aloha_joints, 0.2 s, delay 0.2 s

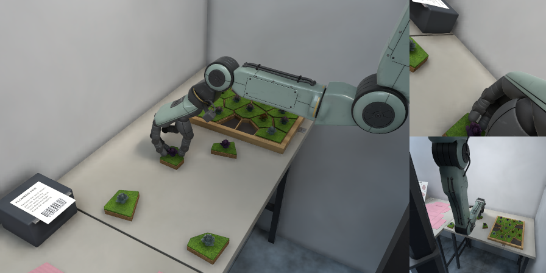R joints -42 1 93 9 -59 -15, 425 370 37, 0 0 -100, 58 82 0, 26, tips 20 32 149, 31 78 150, 8 77 150, -14 48 78. Torso joints 771. Base. Camera -337 622 671, 73 -33 -59, -40 -92 2
[-0.727, 0.020, 1.626, 0.160, -1.021, -0.265, 0.22, 0.020, 0.032, 0.149, 0.031, 0.078, 0.150, 0.008, 0.077, 0.150, -0.014, 0.048, 0.078, 0.771, 0.000, 0.000, 0.000]

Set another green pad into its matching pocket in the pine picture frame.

[-0.725, 0.018, 1.716, 0.154, -1.107, -0.251, 0.09, 0.021, 0.039, 0.147, 0.030, 0.073, 0.149, 0.008, 0.073, 0.148, -0.014, 0.049, 0.072, 0.771, 0.000, 0.000, 0.000]
